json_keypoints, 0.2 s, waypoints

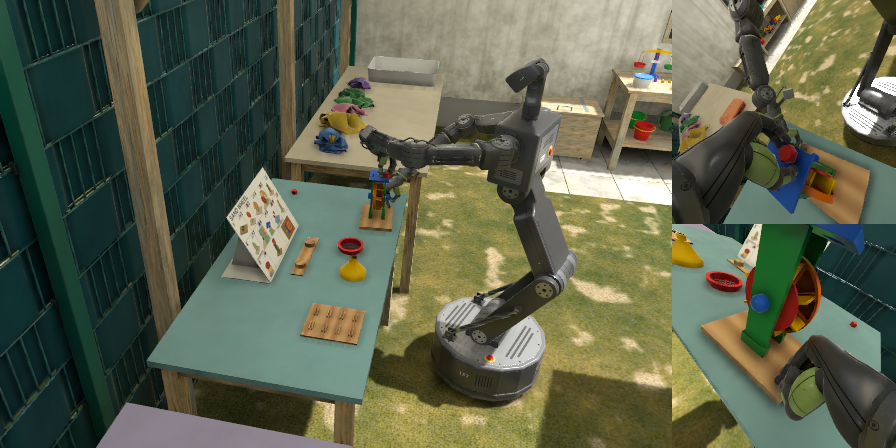R 526 146 27, -14 28 -95, 66 74 12, 0, tips 21 43 81, 18 42 122, 6 44 75, -10 40 66, -22 38 60. L 503 225 229, 0 0 -100, 16 99 0, 35, tips 15 -22 124, 24 -72 125, 6 -72 125, -10 -41 59, -22 -40 54. Base. Camera -571 2114 1282, 49 -70 -52, -81 -59 2
{"right": {"points": [542.8, 112.4, 140.7, 518.9, 138.7, 25.7, 532.2, 153.5, 28.0], "thumb": [20.8, 43.4, 80.6], "index": [18.2, 42.0, 122.3], "middle": [5.9, 43.9, 74.6], "ring": [-10.1, 40.4, 65.9], "little": [-22.3, 38.5, 60.0]}, "left": {"points": [503.5, 225.2, 348.6, 507.9, 252.5, 228.6, 498.9, 198.1, 228.5], "thumb": [14.8, -21.8, 124.3], "index": [24.0, -71.8, 125.5], "middle": [5.7, -71.9, 125.3], "ring": [-10.1, -41.4, 59.1], "little": [-21.6, -39.8, 53.9]}, "base": [0.0, 0.0, 0.000]}

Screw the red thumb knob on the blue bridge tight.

{"right": {"points": [540.3, 110.1, 127.7, 515.5, 134.8, 12.4, 528.8, 149.6, 14.5], "thumb": [20.9, 44.5, 80.7], "index": [11.7, 52.4, 124.8], "middle": [5.9, 44.0, 74.5], "ring": [-10.1, 40.4, 65.8], "little": [-22.4, 38.5, 60.4]}, "left": {"points": [503.8, 226.0, 348.0, 498.9, 253.5, 228.0, 508.2, 198.2, 228.1], "thumb": [14.9, -20.9, 124.3], "index": [24.0, -72.4, 125.5], "middle": [5.6, -72.6, 125.3], "ring": [-10.1, -40.4, 64.1], "little": [-21.2, -38.5, 57.2]}, "base": [0.1, 0.0, 0.000]}
